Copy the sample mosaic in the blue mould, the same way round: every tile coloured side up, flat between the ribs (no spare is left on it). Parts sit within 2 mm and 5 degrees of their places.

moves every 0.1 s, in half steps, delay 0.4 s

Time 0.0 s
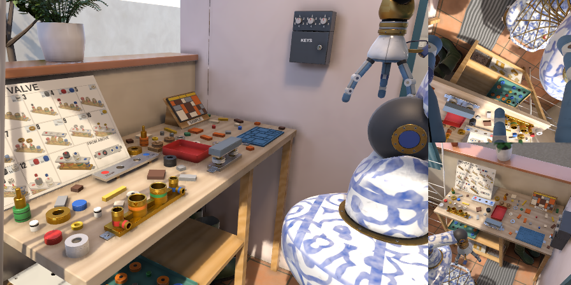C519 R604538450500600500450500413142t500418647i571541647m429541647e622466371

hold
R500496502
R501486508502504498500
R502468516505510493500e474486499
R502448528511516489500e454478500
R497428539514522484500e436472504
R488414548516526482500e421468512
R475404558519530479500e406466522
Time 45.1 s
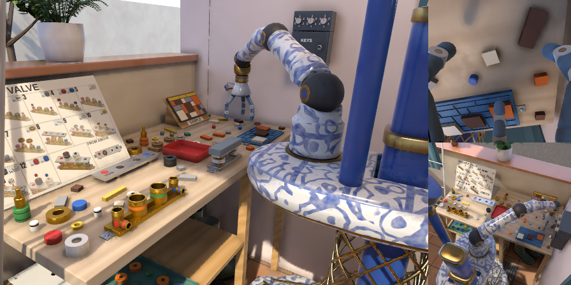C519 R531594615500600499597500526115t500433647i556533647m444532647e551508540

R498510500
R496522503
R498526502
R500524500
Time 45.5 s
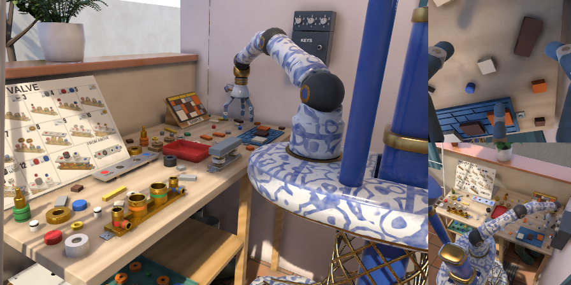C519 R531596617500600500597500525120t500432646i559534647m441534647e551510541

R500516500
R498510498
R495504495
R490500487
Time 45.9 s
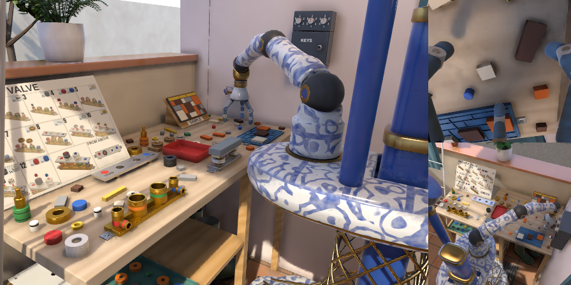C519 R530599617500600500597500525120t500432646i559534647m441534647e550512542

R484498484
R481498480
R484500482
R486498486
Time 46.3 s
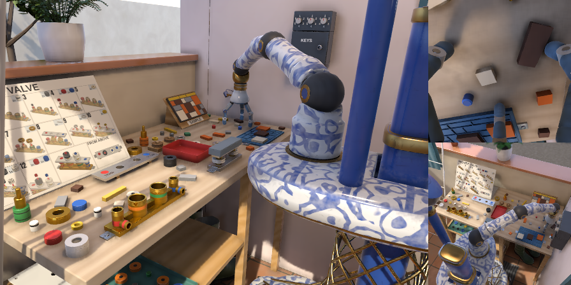C519 R530602617500600500597500525120t500432646i559534647m441534647e550513542

R493486493
R500478498
R502484502
hold
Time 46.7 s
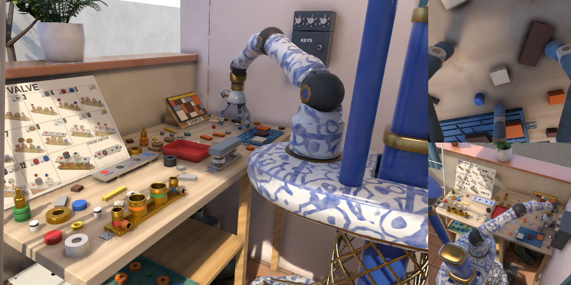C519 R527602613500600500597500525120t500432646i559534647m441534647e548509540

hold
hold
R500478500
R498452498
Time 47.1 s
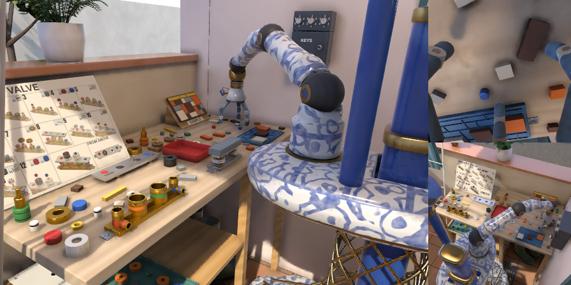C519 R526599612500600500597500525120t500432646i559534647m441534647e548507539

R491426493
R478418483498498500500
R444440461496490499500
R414468441494482497500
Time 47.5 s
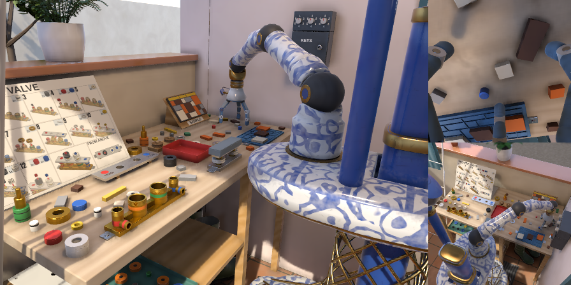C519 R526597612500600500597500525120t500432646i559534647m441534647e548507538

R398488431492476497500
R398496429490472499500
R398500431488470500500
R396500429488470500500
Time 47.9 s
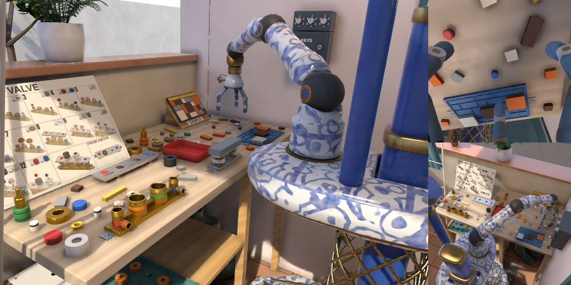C519 R520583608500600499596500528120t500432646i559534647m441534647e546499534

R396500429490470501500
R398500429490470501500e458524485
R398504431492472501500
R400510432494476503500
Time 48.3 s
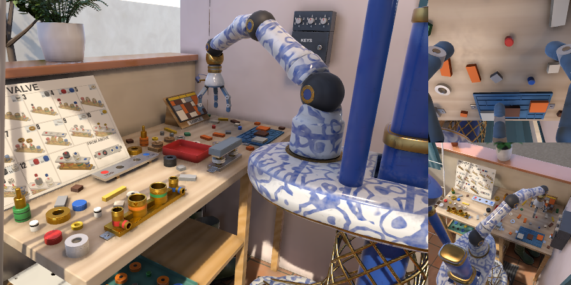C519 R499581593502600493589501546120t500432646i559534647m441534647e536498528

R416528440499482504500
R438546456498490502500
R465552476498496502500
R487546492500498502500
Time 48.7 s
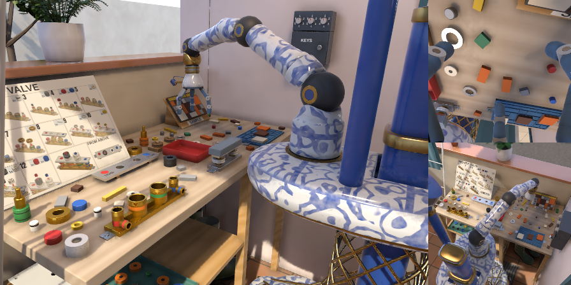C519 R477581578504599487577505564120t500432646i559534647m441534647e526503525

R500526500
R502510502
hold
hold
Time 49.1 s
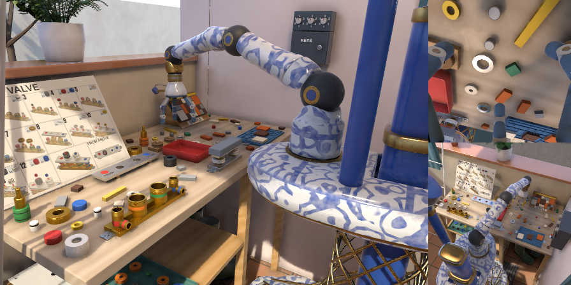C519 R463590568504599486571507570120t500432646i559534647m441534647e518510522

R498510498
R497520496
R498526498
R500524500
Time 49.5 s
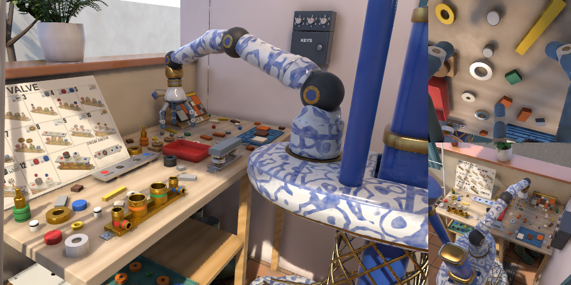C519 R463593568504599486570507571120t500432646i559534647m441534647e518511522

R500516500
R500508498
R494502497
R487500494
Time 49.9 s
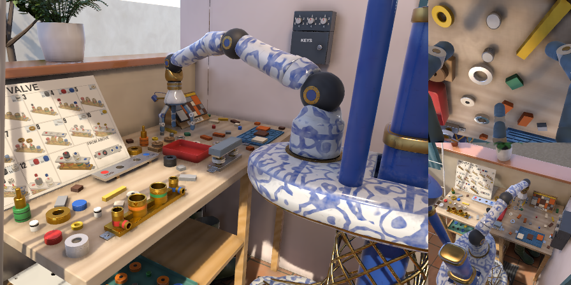C519 R463597568504599486570507571120t500432646i559534647m441534647e517512522

R483500490
R480500486
R478500487
R478500487
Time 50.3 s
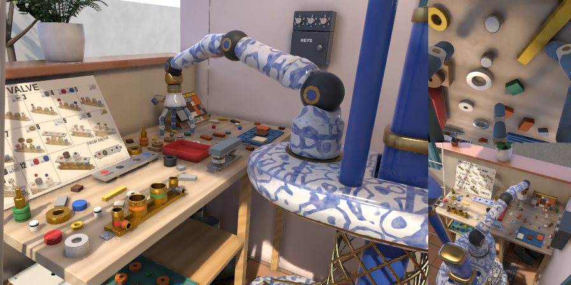C519 R462599568504599487570507571120t500432646i559534647m441534647e517514522

R480500488
R485498492
R494486497
R502478500
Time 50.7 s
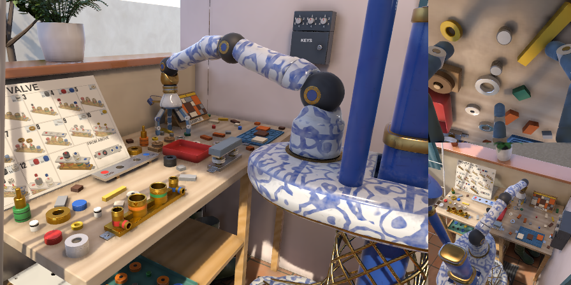C519 R458599565504599487570507571120t500432646i559534647m441534647e514516521

R502482502
hold
hold
hold
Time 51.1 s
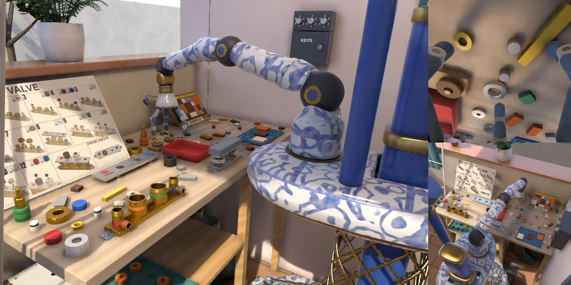C519 R455598563504599487570507571120t500432646i559534647m441534647e513518520

R502498500t500504500i497499500m502499500
R500496500t500510500i493496500m507496500
R500492500t500512500i489494500m510494500
R500492500t500509500i489494500m510494500
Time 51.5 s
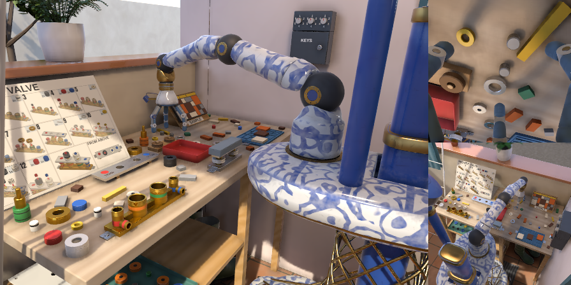C519 R455596564504599486570507571120t500432646i559534647m441534647e513517520

R500490500t500505500i489494500m510494500
R500488500t500503500i489494500m510494500
R499488504t500504500i490494498m510494499
R497490508t500507500i490494493m510494495
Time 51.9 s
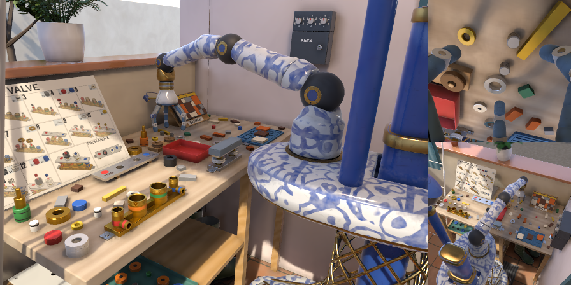C519 R455595564504599487570507571102t500442646i551530647m448530647e513516520

R496496513503500504500t500508500i490494490m510494491
R496498515505502505500t500509498i489493488m511494487
R494498517507502505500t500511493i490494492m510494490
R492498519509500505500t500512490i491494496m510494495
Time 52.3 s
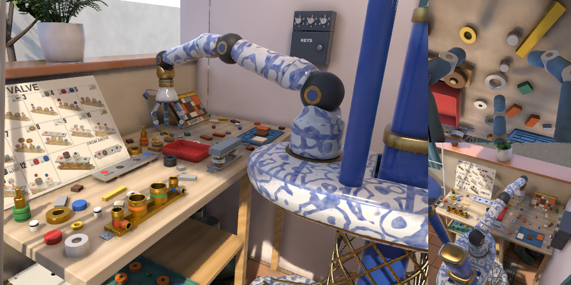C519 R455593564504599487570507571080t500447646i539523646m460523646e513516520

R490498519509500505500t500513489i498499499m504498499
R492498519509502505500t500511492i496498499m505498499
R492500519509502505500t500508496m503499500
R490500519511500505500t500506499
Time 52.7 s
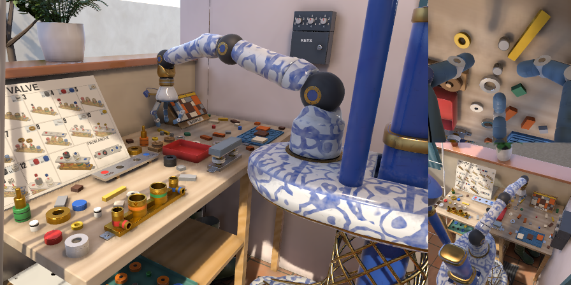C519 R453592568500600491571506571048t500461640i525514633m474515633e514516520

R490502517510500503500i499500500m500499500
R492502517508502503500t500495502i497498499m503498498
R494504517506502503500t500493500i500499500m500499499
R496504515506500503500t500500499
